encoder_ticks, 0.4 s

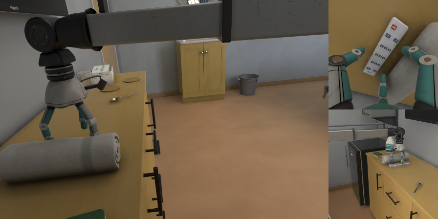R joints -69 201 236 0 -90 -99, 369 817 46, 0 0 -100, -98 21 0, 94, tips 0 -55 147, 48 27 146, -48 27 147. Torso joints 612. Camera -163 696 297, 90 -19 -38, -24 -97 -8
1267,201,236,2047,1025,923,94,0,-55,147,48,27,146,-48,27,147,612

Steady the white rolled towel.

1267,201,236,2050,1022,921,95,0,-54,147,48,29,146,-48,28,147,582
